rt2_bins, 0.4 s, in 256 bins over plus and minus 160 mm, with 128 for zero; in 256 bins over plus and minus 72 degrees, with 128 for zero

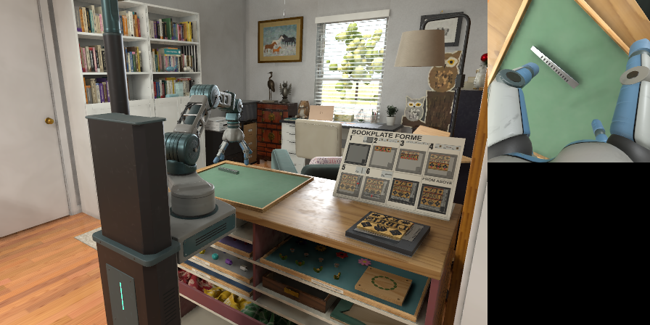R 615 269 85, -1 -1 -100, -9 -100 1, 144, tips 0 -81 158, 124 0 138, 0 82 157, -124 0 138. Base. Camera -655 -725 500, 78 57 -26, 59 -81 -1

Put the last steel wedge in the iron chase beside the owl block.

0 140 163 114 128 128 128 27 128 128 128 128 128 128 128 128 128 128 128 128 128 128 128
